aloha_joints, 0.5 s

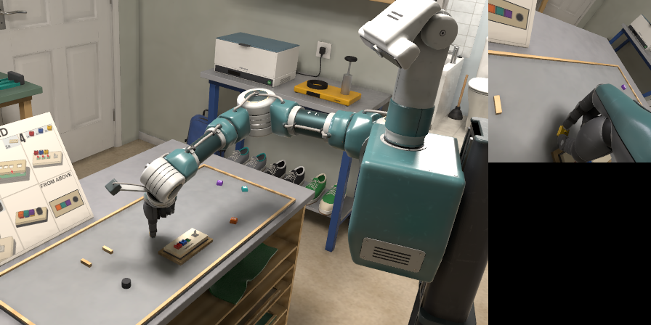R joints 87 18 -103 90 59 -103 133, 570 -49 68, 1 -2 -100, 50 -87 2, 4, tips 15 32 124, 16 56 126, 6 44 65, -10 42 58, -22 41 53. Torso joints 659. Base. Camera 90 878 762, 25 -87 -43, -95 -31 8
[1.519, 0.315, -1.793, 1.575, 1.030, -1.799, 2.325, 0.04, 0.015, 0.032, 0.124, 0.016, 0.056, 0.126, 0.006, 0.044, 0.065, -0.010, 0.042, 0.058, -0.022, 0.041, 0.053, 0.659, 0.000, 0.000, 0.000]

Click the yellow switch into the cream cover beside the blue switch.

[1.592, 0.696, -1.918, 2.107, 0.752, -1.451, 1.891, 0.00, 0.016, 0.039, 0.123, 0.017, 0.049, 0.124, 0.006, 0.044, 0.065, -0.010, 0.042, 0.058, -0.021, 0.041, 0.053, 0.658, 0.000, 0.000, 0.000]
